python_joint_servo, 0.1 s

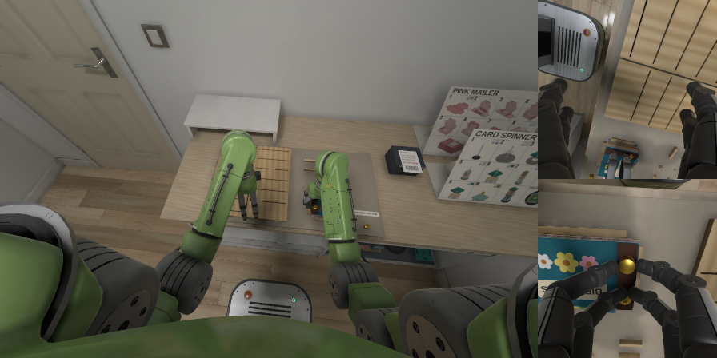R joints -9 -5 27 86 128 137 43, 461 -138 66, 0 0 -100, -7 100 0, 17, tips 18 -16 145, 18 16 146, -18 8 146, -18 -8 145. L joints -14 -36 81 66 57 -144 -93, 415 111 167, 0 0 -100, 97 26 0, 126, tips 18 74 147, 18 -75 147, -18 -74 147, -18 74 147. Torso joints 765. Base. Camera 100 7 816, 51 5 -86, 10 -99 0
right.servo_j([-0.158, -0.080, 0.463, 1.492, 2.231, 2.394, 0.752])
right.gripper.move(0.017)
right.move_thumb(0.018, -0.016, 0.145)
right.move_index(0.018, 0.016, 0.146)
right.move_middle(-0.018, 0.008, 0.146)
right.move_ring(-0.018, -0.008, 0.145)
left.servo_j([-0.253, -0.628, 1.421, 1.147, 0.997, -2.515, -1.631])
left.gripper.move(0.126)
left.move_thumb(0.018, 0.074, 0.147)
left.move_index(0.018, -0.075, 0.147)
left.move_middle(-0.018, -0.074, 0.147)
left.move_ring(-0.018, 0.074, 0.147)
torso.move(0.765)
base.move(0.000, 0.000, 0.000)

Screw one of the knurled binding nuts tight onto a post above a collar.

right.gripper.move(0.031)
right.move_thumb(0.019, -0.025, 0.146)
right.move_index(0.018, 0.023, 0.146)
right.move_middle(-0.018, 0.020, 0.146)
right.move_ring(-0.018, -0.020, 0.146)
left.move_index(0.018, -0.074, 0.147)
